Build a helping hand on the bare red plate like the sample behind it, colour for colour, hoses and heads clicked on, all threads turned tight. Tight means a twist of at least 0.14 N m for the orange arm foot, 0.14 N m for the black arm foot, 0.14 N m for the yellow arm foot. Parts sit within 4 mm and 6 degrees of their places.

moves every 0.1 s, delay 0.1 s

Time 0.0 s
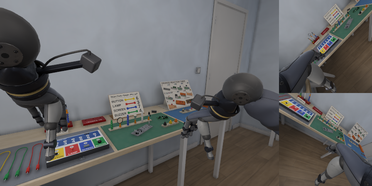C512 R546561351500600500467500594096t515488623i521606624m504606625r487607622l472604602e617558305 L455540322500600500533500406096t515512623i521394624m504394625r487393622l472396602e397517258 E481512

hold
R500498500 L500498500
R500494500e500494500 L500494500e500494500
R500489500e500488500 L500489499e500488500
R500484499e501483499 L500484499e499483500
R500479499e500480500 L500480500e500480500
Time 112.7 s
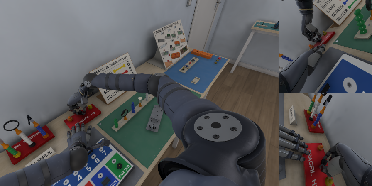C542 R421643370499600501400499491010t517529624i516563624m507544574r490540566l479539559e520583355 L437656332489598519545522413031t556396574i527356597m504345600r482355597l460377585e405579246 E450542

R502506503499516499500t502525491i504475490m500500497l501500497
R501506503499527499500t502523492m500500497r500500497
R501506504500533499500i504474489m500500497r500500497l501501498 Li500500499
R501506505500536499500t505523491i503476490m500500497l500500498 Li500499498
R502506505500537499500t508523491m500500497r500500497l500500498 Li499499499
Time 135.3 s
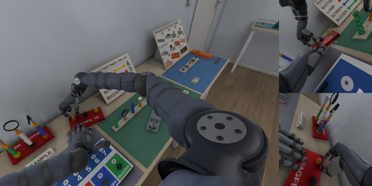C542 R412643364500600500405500469012t515528624i515566625m507544574r490540566l478539559e507580352 L438656331490598520544522413031t556396574i527356596m504345600r482355597l460377585e405578246 E450542

R518503479t505501500 Lr500505505
R522504496t514503501
R508504523t507503500 Lm497530523
R491504536t501501500
R479504530t499500500e473498493 Li500503504
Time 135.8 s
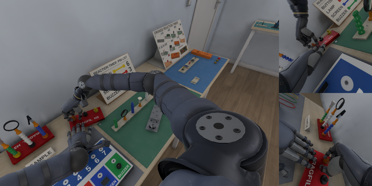C542 R417642361500600499405500468013t517527625i517566625m507544574r490540566l478539559e515580356 L437656332490598519544522413031t556396574i527356596m505345600r482355597l460377585e405579247 E450542

R477504512 Lr500505506
R488503481t499500500
R504502469
R511503481 Lr500505505
R509503500t511507500
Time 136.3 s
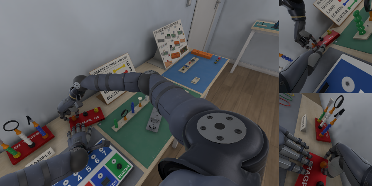C542 R414643358500600501405500469018t510522625i515566625m507544574r490540566l478539559e511580354 L437656331490598520545522413031t556396574i527356597m504346600r482355598l460377585e405578246 E450542

R502503514 Li500503503
R496504513t501501500
R496504508t499500500
Lr501505505
Rt498499500
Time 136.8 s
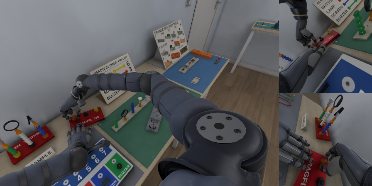C542 R415643362500600500405500469012t516528625i515566625m507544574r490540566l478539559e512580354 L438656332490598519544522413031t556396574i527356596m504345600r482355597l460377585e405578247 E450542

hold
Rt498499500
Lm496529523
Rt499504500i500497501 Li500504504r500505506
R497504503499501500500t500505500i500496500
R497505504499502500500t500505500i500495500
R498506503500502499500t501506498i501494498
R498506503500504499500t501517495i502484495m500500497r500500498l501500498 Li500504505
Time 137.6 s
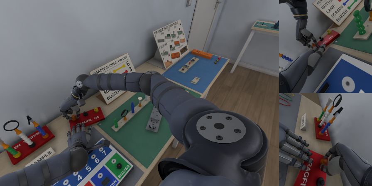C542 R415643362500600500404500471010t515529625i515564626m507544574r490540566l478539559e512580354 L437656332490598519544522413030t556396574i527357596m504345600r482355598l460377585e405578247 E450542

R497506503500515499500t502527490i504475490r500500497
R498506503500527499500t503530488i505473489m500500497l501500497e510490506 Lr501505505
R498506504500532500500m500500497r500500497e510496504
R498505505500534500500t508530488m500500497r500500497l500500498e508509499
R499505506500535500500m500500497r500500497l500500498e504515496
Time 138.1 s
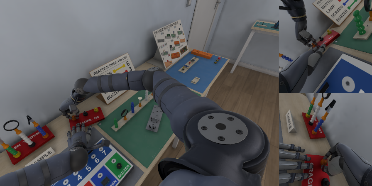C542 R415643362501600500400501504008t510529624i515561625m507544571r490540563l479539556e515578356 L437656332490598519544522413031t556396574i527356597m505345600r482355597l460377585e405578247 E450542

R499505506500536500500
R500505506500537500500t514530489i504477490m500500497r500501497l500501498
R501506506501537499500
R500505505501527499500t518529489m500500497r500501498l500501498
R499505503500512500500t518528489i497477489m500500497r499501498l500501498 Lm496528523
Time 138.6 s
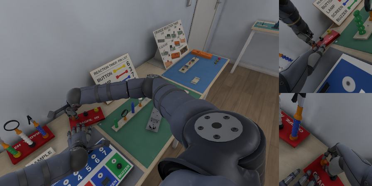C542 R415643362500600500424500565004t506532623i523559625m507544566r490541558l479540553e514585353 L437656332490598519544522413030t556396574i527356597m505345600r483355597l460377585e405578247 E450542

Rt519528489i496476489
Rt521528488i497476488m500501498r500501499l500501499
Rt523528488i499476489r500501499 Lr500505506
Rt524529488i501477490r500502499 Lm495529523
Ri502478491
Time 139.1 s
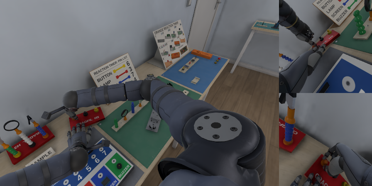C542 R414643362499600500430499572006t505531623i518560625m507545563r490542556l478542551e512586352 L438656332490598519544522413031t556396574i527356597m505345600r483355597l460377585e405578247 E450542

Ri504479491 Li499505505
Rt517529489i503481492 Lr500505505
Rt509513497i500491497
R501506504500500498500t499499500i499500500
Rt500498500i499501500
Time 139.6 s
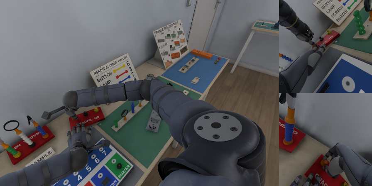C542 R414643362499600500430499571007t504530623i516561625m507545563r490543556l478542551e512585352 L438656332490598519544522413031t556396574i527356596m505345600r482355597l460377585e405578247 E450542

R501505504499500499500t501497500i499503500 Lm495530523
R502495504t501496500i499504500
R503481505500500499500t505490500i499511500m500500502r500499502l500499501
R507470504t507493501i500511500m500499507r500498506l501498505e510483509
R516468505t508496501i500506500m500498508r500499504l500499504 Lm496529523
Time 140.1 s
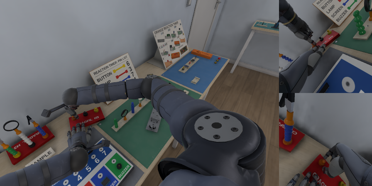C542 R416639362500600501429500570016t506524623i515566625m507545563r490543556l478542551e513584353 L437656332490598519544522413030t556396574i526357597m504346600r482355597l460377585e405578247 E450542

R530476507499501499500m499499508r500498506l501498504 L497515495
R541488509t503501500r500499505l501498503 L497507497
R546496510499501500500t502501500m500500503l501499503 L498498499i500504505m496528522
R548498510r500500502 L498491500
R549497508500501500500m500500501r500500501 L501488494i501499499r500499499e496484501
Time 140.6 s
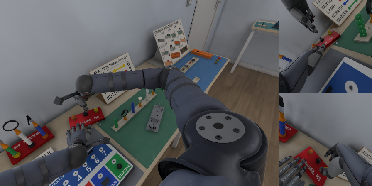C542 R434627365500600500430500571022t514521624i515573625m506543573r490540565l479538558e532576358 L438653331491598516545518413026t556396574i526360601m503350606r482359601l460377585e405576246 E450542

R549497507500501499500l500500501 L506487484i501496496m498523515r500496496e494486498
R549497507500501499500 L510485477i500496495m499516510r500496496e492487495
R550498507499501500500 L512482475m501504503e491486494
R550498508499501500500 L511482476m503481487r500499499e492488494
R550497508500502500500 L510488476m503478485e492492493
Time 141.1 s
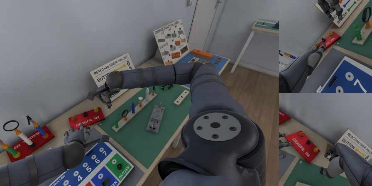C542 R462625370500600500431500573022t515521624i515573625m506543574r490540566l479539559e560569355 L442644323495599510547511412016t556396574i527357597m501374623r482356598l460377585e402568244 E450542

R549497508 L510491473m503483487e493495493
R547498507 L511492470m501490491e492495492
R540498506499501499500 L510492472m501494493
R531499505 L508494478m500496495
R518500503 L505497488
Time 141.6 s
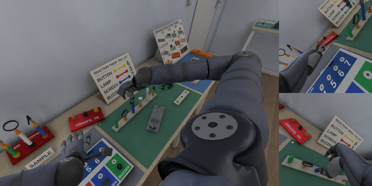C542 R488624374500600500433500574022t515521624i515573625m506543574r490540566l479539559e582556345 L448638308495599510547511412029t556396574i526357597m504349605r482355598l460377585e397565240 E450542

R506500501500500500500 L501500496
hold
hold
hold
hold
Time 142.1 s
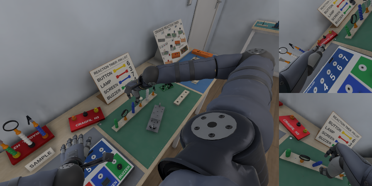C542 R493623375500600500433500574022t515521624i515573625m506543574r490540566l479539559e586554343 L449637305495599509547510412030t556396574i526357597m504347602r482355598l460377585e397565240 E450542

hold
hold
R501499499
R501498498
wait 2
R500502500i500501500
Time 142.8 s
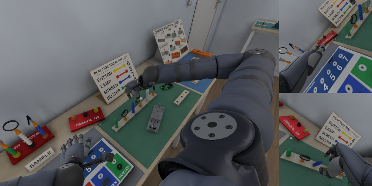C542 R493623375500600500433500574022t515521624i515573625m506543574r490540566l479539559e586554342 L449638305495599509547510412030t556396574i526357597m504347602r482355598l460377585e397565240 E450542

R500509500t501505500i500496500
R499516500
R499519500t500504500
R499520500t500504500i500496500
R500516500
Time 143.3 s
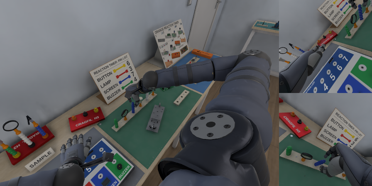C542 R493630375500600500433500574015t515526624i515569625m506543574r490540566l479539559e585555343 L449638305495599509547510412030t556396574i526357597m504347602r482355598l460377585e397565240 E450542

R500511500t500504500i500496500
R500505500t500504500i500496500
Rt500504500i500496500
Rt500504500i500496500
Rt500504500i500496500
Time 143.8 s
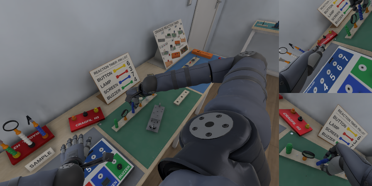C542 R493634375500600500433500574007t515532624i516564625m506543574r490540566l479539559e584556344 L449638305495599509547510412030t556396574i526357597m504347602r482355598l460377585e397565240 E450542

Rt500504500i500496500
Rt499504500i500496500
Rt500504499i500496499
Rt501512495i502487495m500500498r500500498l500501498
Rt503521491i504479491m500500497r500500497l501500497
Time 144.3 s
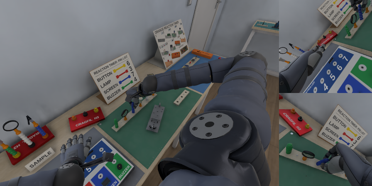C542 R493634375500600500433500574002t515535625i515561626m506543574r490540566l479539559e584556344 L449638305495599509547510412030t556396574i526357597m504347602r482355598l460377585e397565240 E450542

R499498500t503523491i504478491m500500497l501501497
R498486499m500500497r500500497l501501497
R494473498m500500497r500500497
R482470497t503522491i504479491m500500497l500500498
R469475495m500500497r500500497l500500498
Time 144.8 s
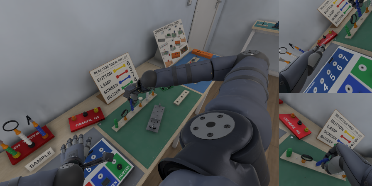C542 R490626374500600500433500574000t515536624i516559625m506544569r490540561l479540555e584556344 L449638305495599509547510412030t556396574i526357597m504347602r482355598l460377585e397565240 E450542

R457485493500499500500
R452493493t506520492i497478490m500500497r500501497l500501498e459518522
R450496492500499500500e455517521
R450495492t510519492m500500497e454519517
R451496491500499500500t510521492i502479491m500501498r499501499l500501499e452516514
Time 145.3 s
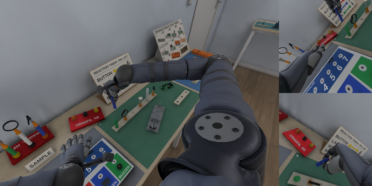C542 R466620370500600500432500573000t512537623i516559625m506544565r490541557l479541552e566564353 L449638305495599509547510412030t556396574i526357597m504347602r482355598l460377585e397565240 E450542

R451496491e451513511
R450496492501499500500
R450496492t503522491m500501499r500501499
R451495491500499500500
R451496491
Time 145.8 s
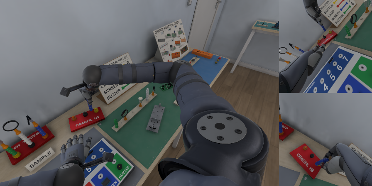C542 R438618365501600500431501572000t518537624i516559625m506545563r490542556l478542551e539572358 L449638305495599509547510412030t556396574i526357597m504347602r482355598l460377585e397565240 E450542

R452498492500499501500
R456502493501499501500
R470510495e472503494
R486516497
R496512499
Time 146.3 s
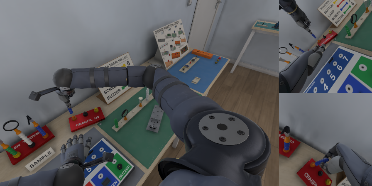C542 R417620361501600500430500571001t518537624i516559625m506545563r490543556l478542551e515574356 L449638305495599509547510412030t556396574i526357597m504347602r482355598l460377585e398565240 E450542

hold
hold
Rt502521491
hold
hold
